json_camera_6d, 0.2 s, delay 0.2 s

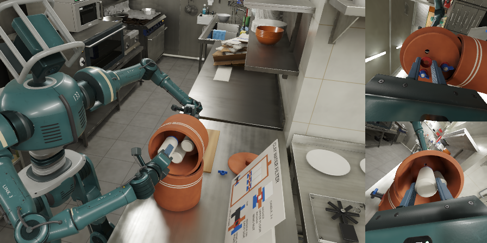R -62 111 1048, 27 -38 88, 63 -62 -46, 48. L 4 19 1241, -26 39 -88, -8 90 42, 27. Base. Camera 919, 4 -86 -51
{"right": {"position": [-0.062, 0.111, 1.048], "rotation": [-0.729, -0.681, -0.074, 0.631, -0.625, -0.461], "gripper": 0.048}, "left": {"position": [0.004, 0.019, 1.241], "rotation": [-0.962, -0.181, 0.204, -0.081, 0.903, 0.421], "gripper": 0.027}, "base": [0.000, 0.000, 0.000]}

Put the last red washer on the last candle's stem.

{"right": {"position": [-0.062, 0.092, 1.071], "rotation": [-0.728, -0.680, -0.086, 0.635, -0.621, -0.460], "gripper": 0.039}, "left": {"position": [0.004, 0.019, 1.241], "rotation": [-0.962, -0.181, 0.204, -0.081, 0.904, 0.421], "gripper": 0.001}, "base": [0.000, 0.000, 0.000]}
